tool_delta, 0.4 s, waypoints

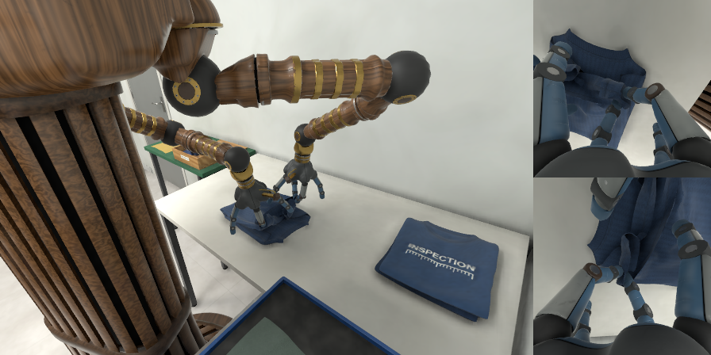R 75 600 936, -14 99 6, -23 -9 97, 0, tips 0 -11 178, 116 0 177, 1 6 179, -115 0 177. L -69 607 811, 19 97 14, 22 9 -97, 1, tips 0 14 177, 116 0 177, -1 -6 179, -116 0 177. Base. Camera 694, -4 47 88, 100 8 0

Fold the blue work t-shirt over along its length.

R494498507497501498501t500521486i500500500m499466474r500500500 L500505506512499502499t500480487i501500500m501534473r500500499 B500500500
